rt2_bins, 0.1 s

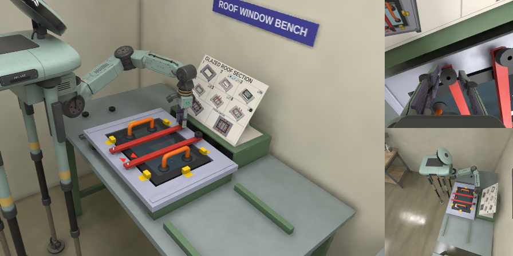R 618 -333 133, 0 0 -100, -47 -88 0, 43. Base. Camera -386 -1246 953, 65 55 -53, 68 -73 8

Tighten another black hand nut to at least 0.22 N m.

0 128 128 128 128 128 171 163 128 128 128
